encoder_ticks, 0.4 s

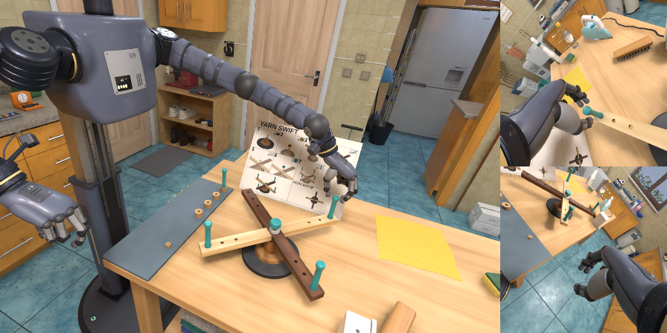R joints 51 118 -92 141 52 -18 25, 282 -372 222, 1 0 -100, 94 34 1, 29, tips 15 25 124, 23 68 126, 6 69 126, -10 41 66, -22 39 59. L joints 73 12 -77 43 50 -52 38, 764 125 189, 0 0 -100, -100 0 0, 28, tips 15 -25 124, 24 -68 126, 6 -68 125, -10 -40 66, -22 -39 60. Torso joints 883. Base. Camera 752 -606 648, -31 81 -50, 91 40 8
2630,3392,1006,3657,2637,1847,2338,29,15,25,124,23,68,126,6,69,126,-10,41,66,-22,39,59,2874,2188,1171,2537,2613,1451,2484,28,15,-25,124,24,-68,126,6,-68,125,-10,-40,66,-22,-39,60,883,0,0,2048

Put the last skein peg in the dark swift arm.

2631,3393,1005,3658,2635,1846,2339,29,15,24,124,23,68,126,6,69,126,-10,41,66,-21,39,59,2871,2315,1141,2781,2592,1398,2573,31,15,-23,124,24,-69,126,6,-69,125,-10,-40,66,-22,-39,60,883,0,0,2048
